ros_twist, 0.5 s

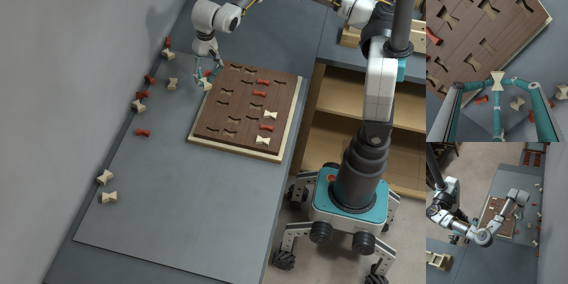R 629 29 893, 1 1 -100, 97 25 1, 17, tips 0 -14 199, 13 8 200, -13 8 199. Base. Camera 257 1370 2259, 15 -61 -78, -96 -27 2

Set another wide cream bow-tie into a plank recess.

twist: {linear: {x: -0.250, y: 0.039, z: -0.001}, angular: {x: -0.01, y: -0.01, z: 1.06}}
gripper: {position: 0.002}
thumb: {thumb_x: 0.000, thumb_y: 0.006, thumb_z: -0.004}
index: {index_x: -0.008, index_y: -0.007, index_z: -0.005}
middle: {middle_x: 0.010, middle_y: -0.005, middle_z: -0.004}
cmd_vel: {linear: {x: 0.000, y: 0.000}, angular: {z: 0.000}}
